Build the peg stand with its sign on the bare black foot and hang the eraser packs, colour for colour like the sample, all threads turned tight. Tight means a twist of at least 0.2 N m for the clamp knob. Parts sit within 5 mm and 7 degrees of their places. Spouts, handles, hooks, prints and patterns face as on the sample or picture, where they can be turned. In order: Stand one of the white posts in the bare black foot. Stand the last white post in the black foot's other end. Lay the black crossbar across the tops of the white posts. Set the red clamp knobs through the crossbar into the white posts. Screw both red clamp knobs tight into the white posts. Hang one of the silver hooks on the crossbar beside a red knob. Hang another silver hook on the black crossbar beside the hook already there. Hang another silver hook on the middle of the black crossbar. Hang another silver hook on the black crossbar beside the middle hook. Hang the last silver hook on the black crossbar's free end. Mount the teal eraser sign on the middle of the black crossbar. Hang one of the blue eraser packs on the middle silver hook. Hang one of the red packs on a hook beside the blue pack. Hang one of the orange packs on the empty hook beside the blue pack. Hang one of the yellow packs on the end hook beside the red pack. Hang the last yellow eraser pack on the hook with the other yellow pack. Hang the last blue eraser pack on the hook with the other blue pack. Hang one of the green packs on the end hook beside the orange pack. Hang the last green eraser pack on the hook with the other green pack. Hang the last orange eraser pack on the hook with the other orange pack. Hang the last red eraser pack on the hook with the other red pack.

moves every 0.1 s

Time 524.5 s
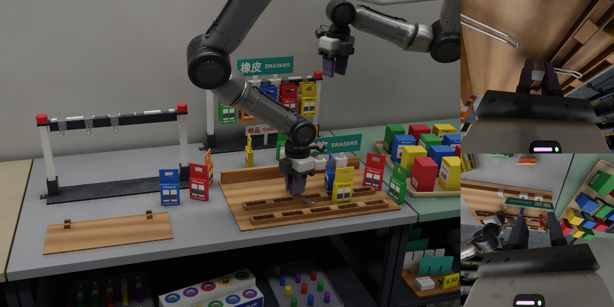C525 R581610617500600500585500553036e661584615 L549677558500600500551500414020e490578536

L500484500
L500477500
L499471500
L496462501
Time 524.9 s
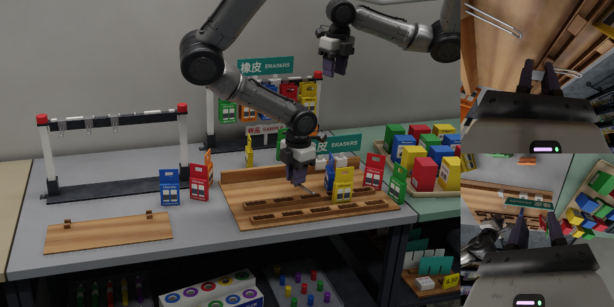C525 R581610617500600500585500553036e661584615 L549668558500600500551500414020e486575535

L492454502499501500500
L484450503e471474500
L476450505500502500500e468469499
L467455506500503500500e467465495
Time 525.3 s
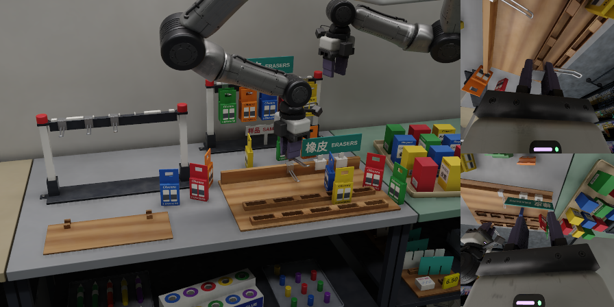C525 R581610617500600500585500553036e661584615 L543647560500600500550500413020e474565534

L461460507500503500500e467461490
L455467508500503500500
L451472508500504500500
L449478509500504500500
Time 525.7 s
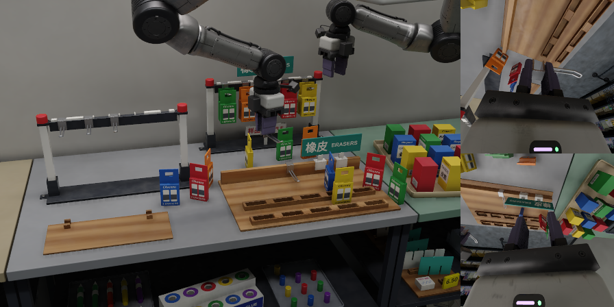C525 R581610617500600500585500553036e661584615 L527634562500600500546500411020e461548528

L447481510500504500500
L445485510500504500500
L445488509500504500500
L445490510500504500500
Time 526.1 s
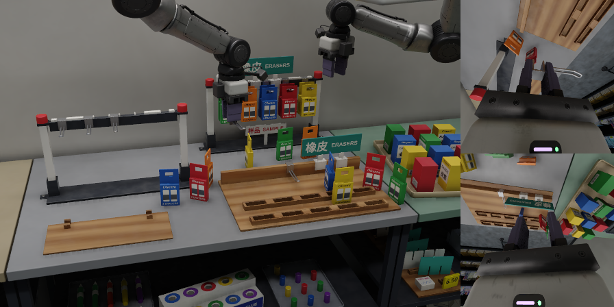C525 R581610617500600500585500553036e661584615 L504626566501600500540500409020e453533519

L445490510500505501500e492475487
L444489510500505501500e493476489
L444489510500504500500
L444490510500504500500
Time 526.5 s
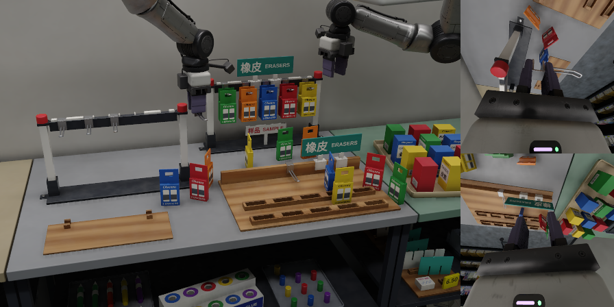C525 R581610617500600500585500553036e661584615 L478621571500600500534500406020e450523514

L445490510500504500500
L445490509500505500500
L446491509500505501500
L448496509500504501500
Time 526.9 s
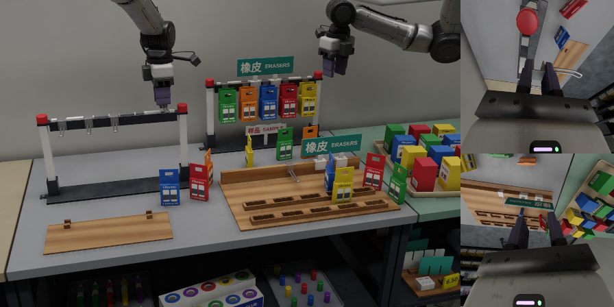C525 R581610617500600500585500553036e661584615 L454617575500600500527500404020e450519512

L453502509500504500500
L469510506
L487514502e501505512
L498511500
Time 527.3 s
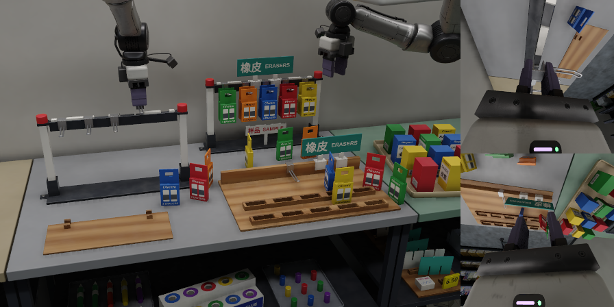C525 R581610617500600500585500553036e661584615 L441621577501600500524500403020e450521516

hold
hold
hold
hold
L500503500
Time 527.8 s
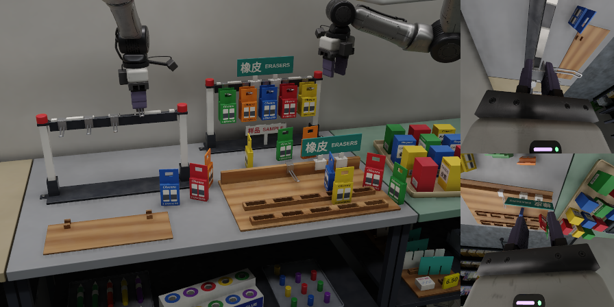C525 R581610617500600500585500553036e661584615 L441622578500600500524500403020e450521517

L500507500
L500510500
L500510500
L500513500
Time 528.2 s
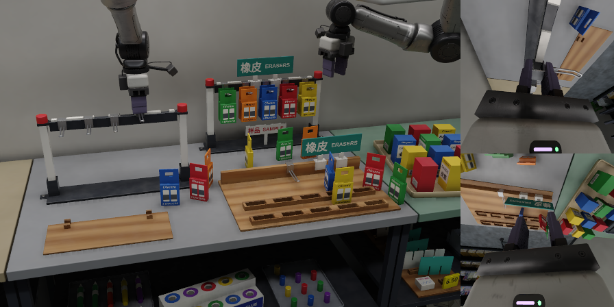C525 R581610617500600500585500553036e661584615 L440626578500600500524500403020e450523519

L500514501
L500512500
L500509500
hold
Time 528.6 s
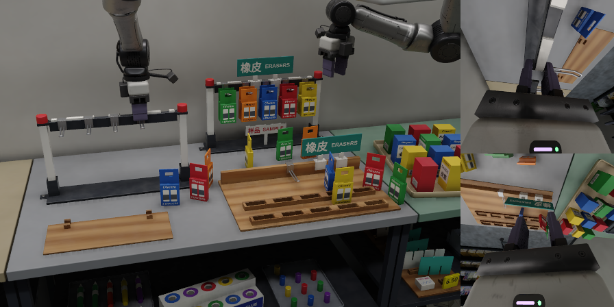C525 R581610617500600500585500553036e661584615 L440630578500600500524500403020e451526521

hold
hold
L500501500500500500512
hold
hold
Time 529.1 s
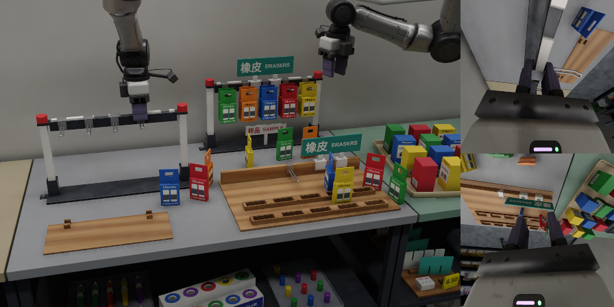C525 R581610617500600500585500553036e661584615 L440630578500600500524500403025e451526521

hold
hold
hold
L500499500
L500492500
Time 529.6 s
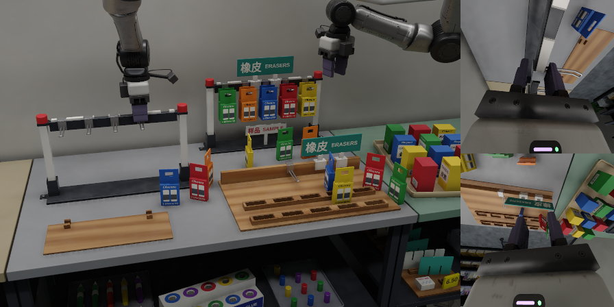C525 R581610617500600500585500553036e661584615 L441631578500600500524500403032e451526521

L502484500
L508476501
L519474502500500499504
L538480504500500497500
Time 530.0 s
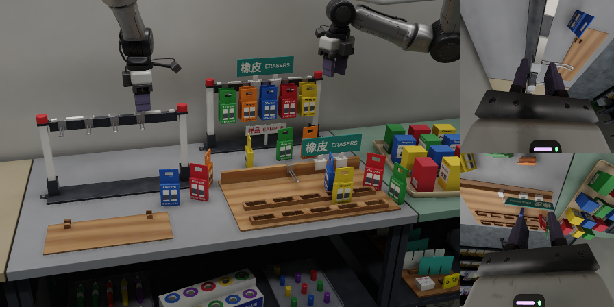C525 R581610617500600500585500553036e661584615 L444622578501600500524500403032e450522517

L555489506501500496500e499495500
L565496508501500495500e500500507
L566499508501500495500e501505512
L567504507501500495500
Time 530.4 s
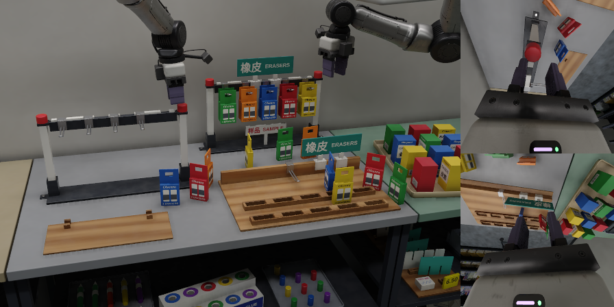C525 R581610617500600500585500553036e661584615 L466619581506600501524500403036e450521519

L567507507501500495500
L566509508501500495500
L565512508501500495500
L565515507501500495500e512525530
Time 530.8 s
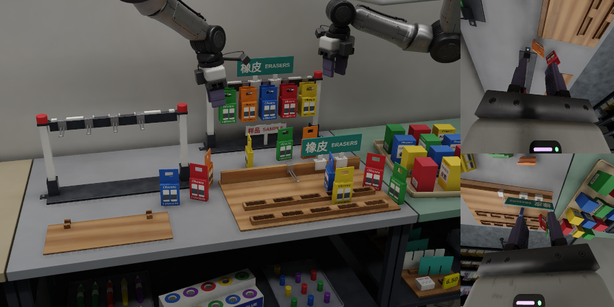C525 R581610617500600500585500553036e661584615 L498622584513599503524500403036e453530528

L564518507501500496500
L562522507501500496500
L561525507501500495500
L559530506502500496500
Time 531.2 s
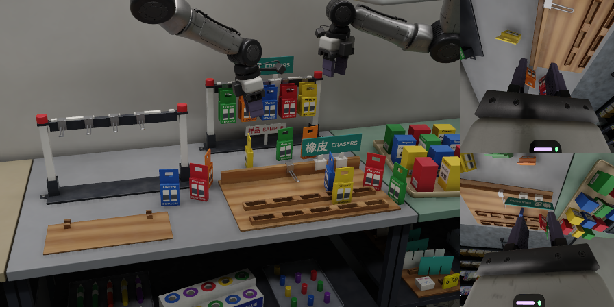C525 R581610617500600500585500553036e661584615 L524632587520598504524499403036e461544541

L555535506502500496500
L547544505501500497500
L536551504501500498500e536536516
L524552502500500498500
